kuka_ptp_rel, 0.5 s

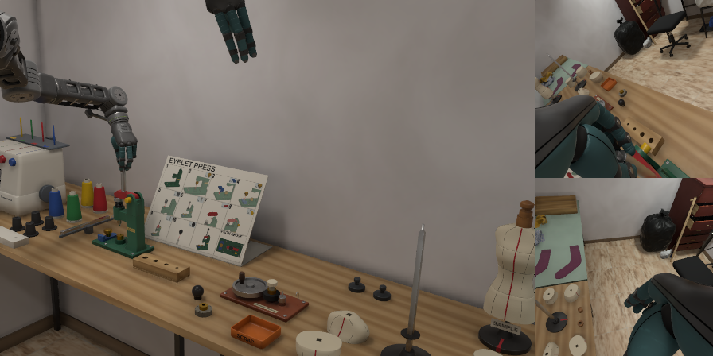R joints 122 11 -99 78 -85 97 -34, 578 13 726, 25 40 -88, 28 -90 -33, 96, tips 15 -12 123, 21 106 124, 4 106 125, -13 107 122. L joints -24 60 33 51 100 -91 -114, 237 720 284, 0 0 -100, -51 86 0, 7, tips 16 -35 124, 24 -58 125, 6 -57 125, -10 -42 56. Torso joints 614. Base. Camera 543 -1082 784, 8 96 -28, 100 -8 3

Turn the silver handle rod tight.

R: PTP_REL {A1 -0.01, A2 -0.05, A3 0.00, A4 -0.11, A5 -0.03, A6 -0.02, A7 -0.05}
L: PTP_REL {A1 0.71, A2 0.18, A3 -0.46, A4 -0.51, A5 -0.12, A6 -0.50, A7 -0.36}
L: GRIP(0.0)
L: SET_thumb({thumb_x -0.7, thumb_y 9.3, thumb_z 3.4})
L: SET_index({index_x 0.7, index_y -3.6, index_z 1.1})
L: SET_middle({middle_x 0.0, middle_y -3.6, middle_z 1.8})
L: SET_ring({ring_x 0.0, ring_y -1.0, ring_z -0.3})
